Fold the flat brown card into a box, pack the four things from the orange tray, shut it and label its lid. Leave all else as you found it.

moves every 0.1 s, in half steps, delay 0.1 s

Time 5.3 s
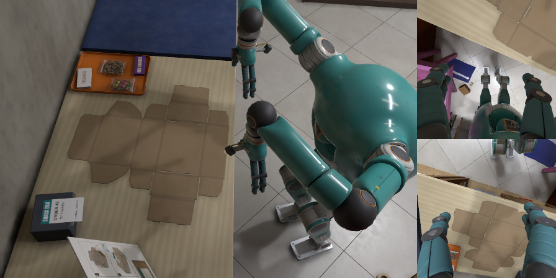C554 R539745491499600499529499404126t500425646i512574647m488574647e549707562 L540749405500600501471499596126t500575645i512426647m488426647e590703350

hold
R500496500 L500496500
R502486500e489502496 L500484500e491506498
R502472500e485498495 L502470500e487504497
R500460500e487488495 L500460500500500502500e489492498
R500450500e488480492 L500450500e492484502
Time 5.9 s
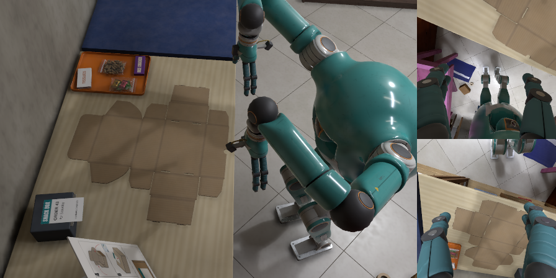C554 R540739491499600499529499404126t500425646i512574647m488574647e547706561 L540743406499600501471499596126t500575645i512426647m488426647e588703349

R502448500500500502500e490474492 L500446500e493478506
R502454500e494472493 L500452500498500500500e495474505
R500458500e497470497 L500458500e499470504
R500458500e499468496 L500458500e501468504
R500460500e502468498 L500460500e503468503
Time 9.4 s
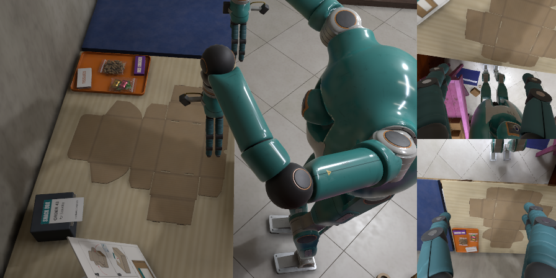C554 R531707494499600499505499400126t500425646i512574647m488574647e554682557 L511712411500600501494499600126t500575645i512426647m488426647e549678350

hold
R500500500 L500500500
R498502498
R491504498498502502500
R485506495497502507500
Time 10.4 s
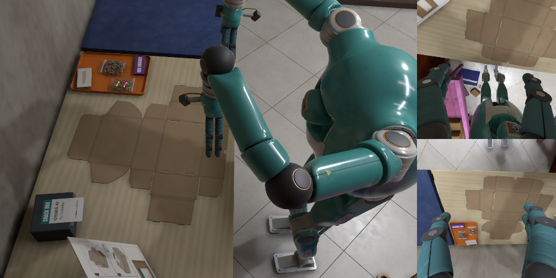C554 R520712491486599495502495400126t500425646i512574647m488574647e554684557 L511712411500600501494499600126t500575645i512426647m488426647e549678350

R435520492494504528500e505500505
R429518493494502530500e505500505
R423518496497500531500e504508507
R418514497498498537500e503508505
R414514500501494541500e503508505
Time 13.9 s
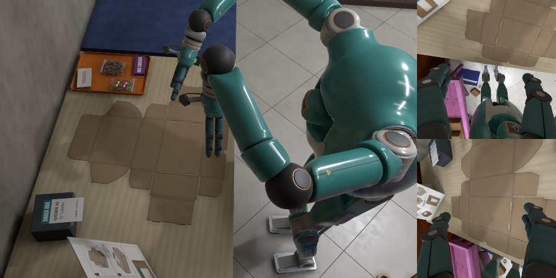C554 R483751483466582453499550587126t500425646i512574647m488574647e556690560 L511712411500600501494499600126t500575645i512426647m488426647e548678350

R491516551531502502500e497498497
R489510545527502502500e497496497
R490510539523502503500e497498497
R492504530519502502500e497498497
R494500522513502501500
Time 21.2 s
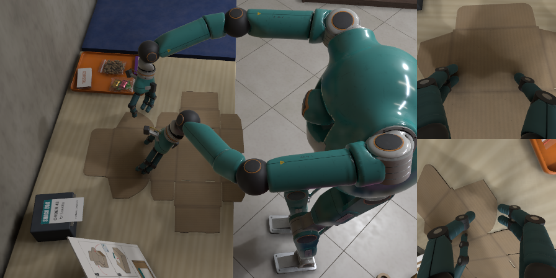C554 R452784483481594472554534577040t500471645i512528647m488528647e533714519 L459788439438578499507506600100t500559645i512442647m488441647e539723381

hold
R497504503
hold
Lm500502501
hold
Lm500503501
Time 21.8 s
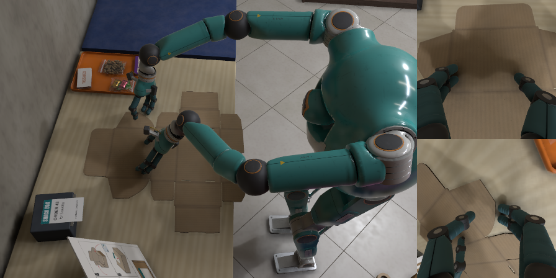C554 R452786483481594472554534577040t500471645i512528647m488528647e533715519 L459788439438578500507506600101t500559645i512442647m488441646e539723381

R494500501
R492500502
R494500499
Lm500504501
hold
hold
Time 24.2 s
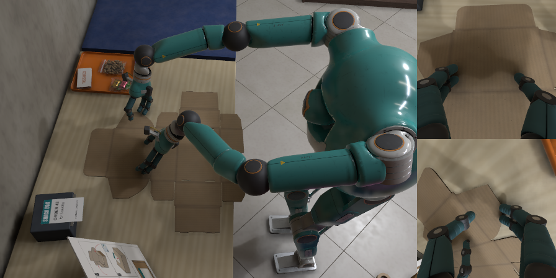C554 R448786482481594473554533577043t500471645i512531647m488531647e531717506 L459788439437578500507506600101t500559646i512442647m488441646e539723381

R490504492493498506500m500494500 Lm500508502
R495504495485498514500i500494499
R502504498479500517500i500493499m500493499 Lm500508502
R506506499474500520500m500493499
R507504496467498526500i500494499m500493500 Lm500508501
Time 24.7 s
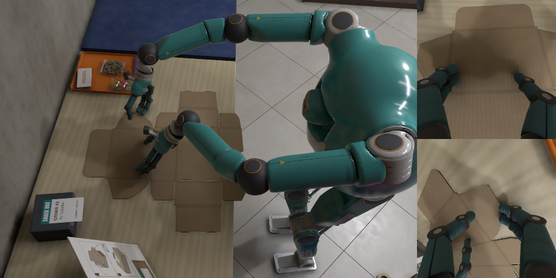C554 R448784483472589464551545573041t500471645i512529647m488529647e534717525 L459788439437578499507506600100t500559646i512442647m488442647e539723381

R509502494462496531500 Lt500501500
R510498492459494537500
R512494489462492541500
R513490485467490544500
R510486481478486542500i500502500
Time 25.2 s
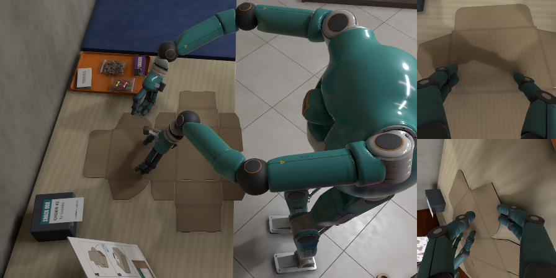C554 R450781485450562440527578557039t500471645i512524646m488530647e548729547 L459788439437578499506506600100t500558646i512442647m488441646e539723381

R508482478489486535500i500504501m500491499
R504480479498486531500m500495499 Lm500509502
R505482487504484528500m500502499
R505484487507484523500m500504500 Lt500501500
R503488485510486516500m500504500
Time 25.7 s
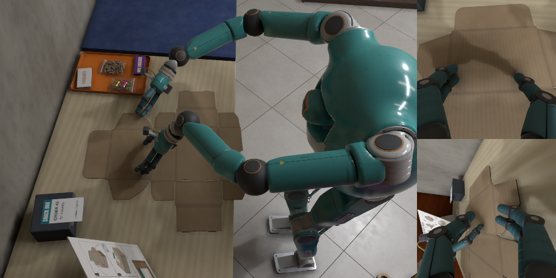C554 R452775480443543430495583556038t500471645i512527647m488525646e553736549 L459788438437578499506506600100t500559646i512442647m488442647e539723381

R500494490508492509500
R498500498
R499508513503510487500 Lt500502500m500509501
R497516523508524470500
R491522526517532453500
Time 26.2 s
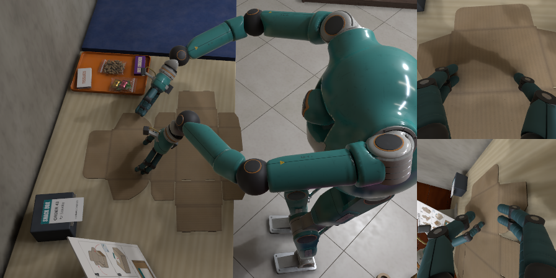C554 R453775480443548433496579561040t500471645i512527647m488528646e551730550 L459788438437578499506506600100t500559646i512442647m488442647e539723381

R486532528522532440500
R481532525514524442500
R483530514502514451500
R483522496496506470500
R478508476
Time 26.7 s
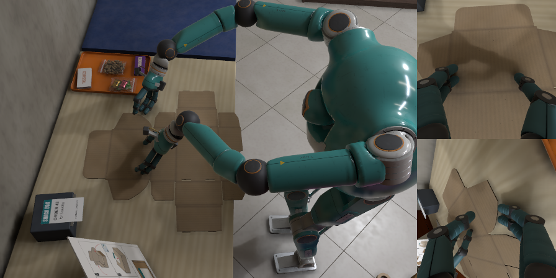C554 R450783485462577448543564564040t500471645i512528647m488528646e540721537 L459788438437578499506506600100t500559646i512442647m488442646e539723381

R483502477498488517500
R487498486497474544500 Lm500509502
R489500488496468556500
R489500488494468559500i500496499
R492500490495476542500m500498501
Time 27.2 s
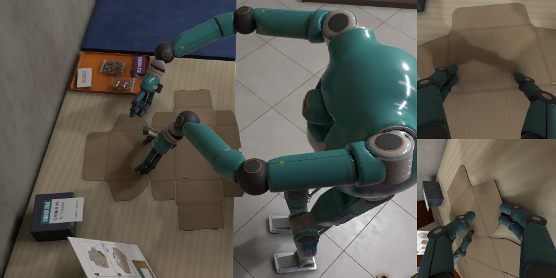C554 R447782482452564440512573567042t500471645i512532647m488529646e544729541 L458788438437577499506506600101t500559646i512442647m488440646e539723381

Ri500494499
Ri500494499 Lm500512502
Ri500494499
R494504491498500502500i500494499
R490498492509504486500i500494499 Lm500513502
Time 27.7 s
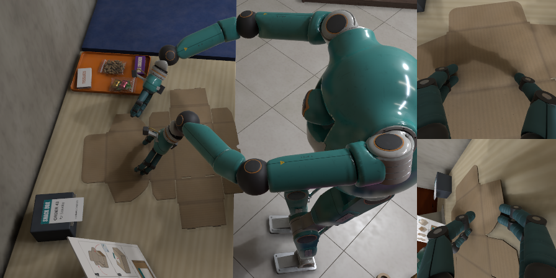C554 R447781482448558437499574568040t500471645i512530647m488527646e545732541 L458788438437577499506506600101t500560645i512442647m488440646e539723381

R484490493521510467500i500494499
R480486500528516457500i500499500m500499500
R480486504531518454500i500502501 Lm500514502
R483486508526514462500i500503501
R488488503517510476500 Lt500499500
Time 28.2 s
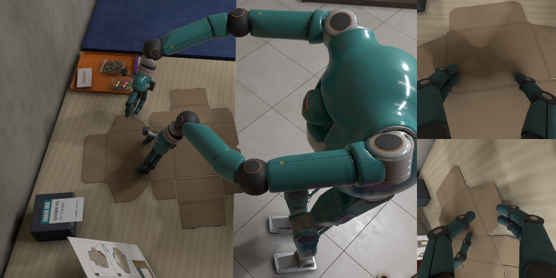C554 R444779482468585457530552580039t500471645i512526647m488528647e533717521 L458788438437577499506506600102t500560645i512442647m488441647e539723381

R491496504513506483500
R495496503510504488500i500501500e487490394 Lm500514501
R500496498507502492500
hold
Lm500514501
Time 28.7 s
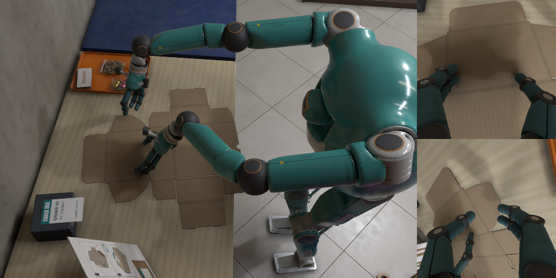C554 R444778482476590464538543582040t500471645i512528647m488528647e531715503 L458788438437577499506506600102t500561645i512442647m488441646e539723382

hold
Lt500498501
Lm500514502
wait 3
Lt500498501m500515502
R498506500 Lt500498500
Re499504506
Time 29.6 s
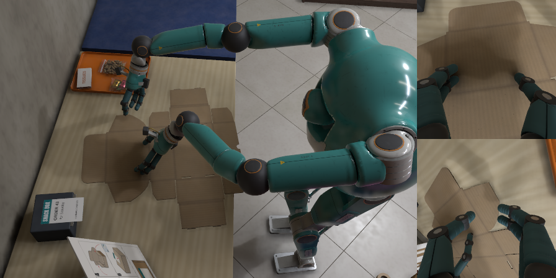C554 R443778482476590464538543582040t500471645i512528647m488528647e531715503 L458788438437577499506506600101t500560646i512442647m488441646e539723381

hold
hold
hold
R503502503502494502500 L506526501t500498501m500516502
R515504505505490505500 L506524501
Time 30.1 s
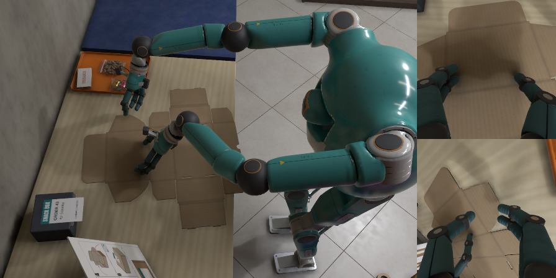C554 R444778482476590464537543583040t500471645i512528647m488528647e531715507 L458788438437577499506506600101t500559645i512442647m488441646e539723381

R524506509505488505500 L506522501t500497501
R526506507503486505500e511486569 L507520503
R523504503504484507500 L506518501
R532504507508478509500
R546502513511470512500 Lm500513502
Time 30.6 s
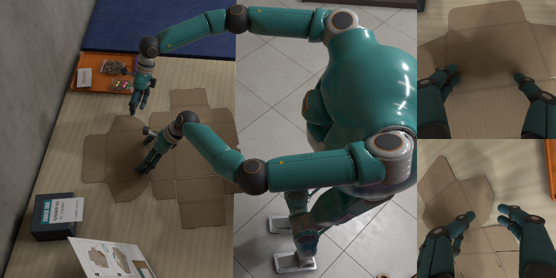C554 R450778484474590466523540589040t500471645i512528647m488528647e535711528 L458788438437578499507507600099t500559646i512442647m488444647e539723381

R557502516514464515500
R563504515516462517500 Lm500511502
R562514511514464515500 Lm500511501
R558530512511466514500
R541536510508476509500 Lm500510501
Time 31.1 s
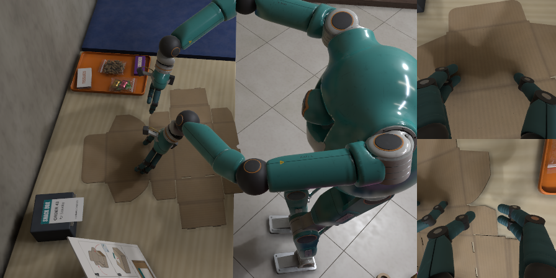C554 R465780487470590470488528595040t500471645i512528647m488528647e543707546 L459788438437578499507507600098t500559646i512442647m488444648e539723381

R519532504505490503500
R509520496 Lm500509500
R516508490
R529504492498502498500m500501500 L506518501m500508500
R535502492498506500500 L511518502t500499501
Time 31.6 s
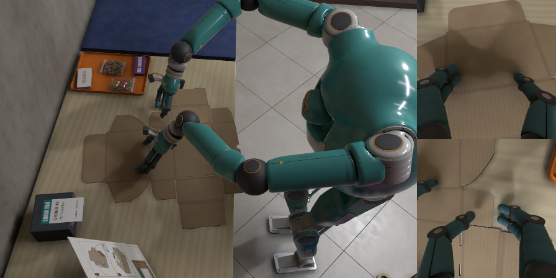C554 R472784487469590470480524595039t500471645i512528647m488527647e545707549 L459788438437578499507507600098t500559646i512442647m488445647e539723381

R540502494500512500500 L513516501m500507501
R539502492500514500500m500502500 L516516501
R539504492500512498500 L514518499m500504501
R535504492500512498500 L512518499t500500499
R520500500 L510518500m500501500
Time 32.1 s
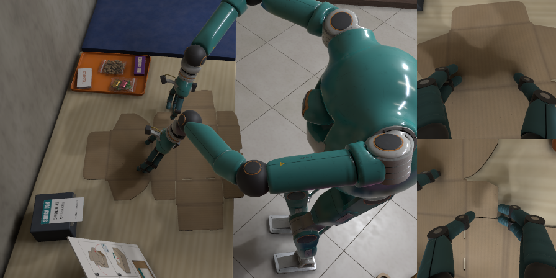C554 R482784485466590473489525596040t500471645i512528647m488528646e547705553 L461788439437578500508507599097t500559646i512442647m488447647e539723380

R503496512500504498500 Lm500501500
R470484515496514493500 L506520499m500499500
R436468508492530483500 L505526497
R414472498487544476500m500499500 L505528497m500499501
R406492492484552473500e453516424 Lm500498501
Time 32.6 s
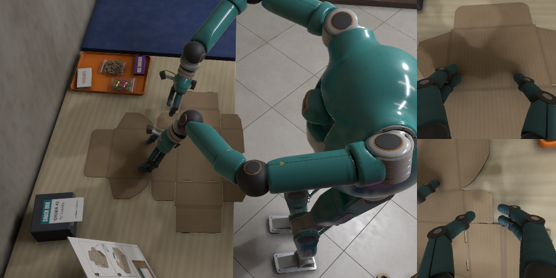C554 R475779487469592475508529595040t500471645i512528647m488529646e544705548 L461788440437577500508507599097t500558645i512442647m488445647e539723380

R409508487486550474500e452524412
R422516488488542480500 Lm500497501
R435524492490538482500 Lt500502501m500497500
R448518495493530485500
R471510496496516493500 Lt500503501m500496500
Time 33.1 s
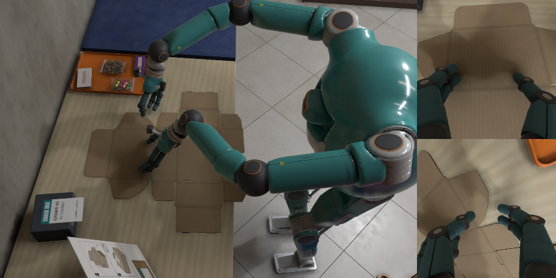C554 R455783484481594473551534579040t500471645i512528647m488528646e534713524 L461788440437577500508507599097t500557646i512442647m488444647e539723380

Lt500504500m500496500
Lm500495500
hold
Lt500505499m500494499
R496502501
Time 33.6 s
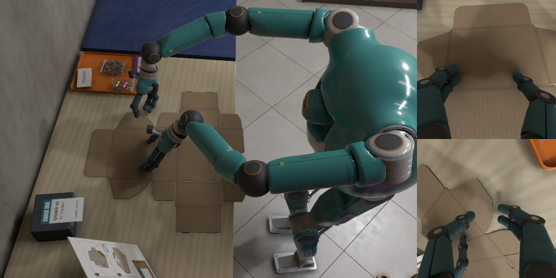C554 R453784484481594472555533576040t500471645i512528647m488528646e533713522 L461788440437577500508506599097t500557646i512442647m488445647e539723380

R489508504 Lt500506499m500493499
R481514506500496500500
R485516505 Lm500492499
R494514501 Lt500506499m500492500
Lt500506499
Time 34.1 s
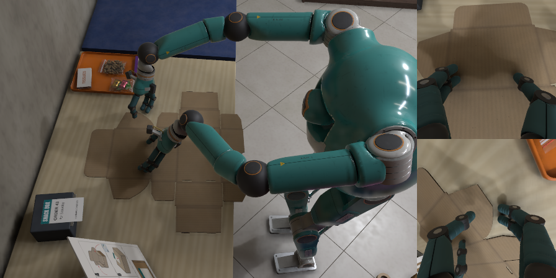C554 R451786485481594472554534577039t500471645i512527646m488527646e533716518 L461788440437578500508506600099t500558646i512442647m488443646e539723380

R498508498m500501500 L505528495t500506499m500493500
hold
Ri500502500 L505528493501498496500m500493499
Rm500502501
Ri500502501
R494504493
